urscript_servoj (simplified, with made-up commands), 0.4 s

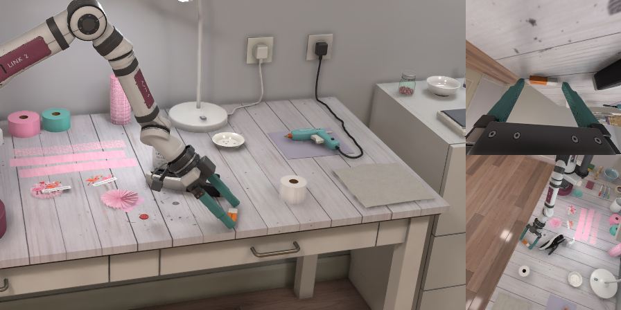R joints -18 55 103 -147 28 152, 545 113 18, 69 -5 -72, 7 100 0, 80. Camera 544 -1331 889, 0 89 -45, 100 3 5
servoj([-0.3209, 0.9520, 1.7962, -2.5661, 0.4935, 2.6538])
rq_move(0)

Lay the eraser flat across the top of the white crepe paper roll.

servoj([-0.3229, 0.9524, 1.7973, -2.5566, 0.4976, 2.6500])
rq_move(150)
